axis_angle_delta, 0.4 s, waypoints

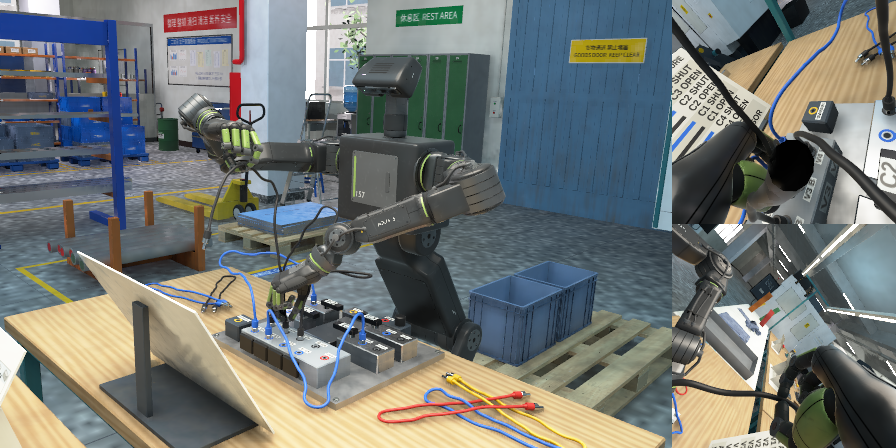R 577 77 430, 18 55 -82, -12 84 53, 0, tips 18 35 107, 22 52 109, 6 45 63, -10 43 56, -22 42 51. L 490 112 104, 0 -11 -99, -72 69 -7, 5, tips 15 -37 125, 24 -56 126, 6 -58 125, -10 -40 66, -21 -39 59. Base. Camera 1316 1103 612, -68 -70 -23, -72 69 3

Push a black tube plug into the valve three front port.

right position: 0.0 0.0 0.0; rotation: 0.42 0.62 -0.66 0.5; gripper: 0.1; thumb: 0.0 0.8 -0.4; index: -0.1 -0.7 -0.4; middle: 0.0 0.0 0.0; ring: 0.0 0.0 0.0; little: 0.1 -0.1 0.0
left position: -0.1 0.1 -0.6; gripper: 0.0; thumb: 0.0 -0.9 -0.3; index: -0.1 0.5 -0.2; middle: 0.0 0.4 -0.2; ring: 0.0 0.0 -0.2; little: 0.0 0.1 0.0
base: 0.0 0.0 0.0
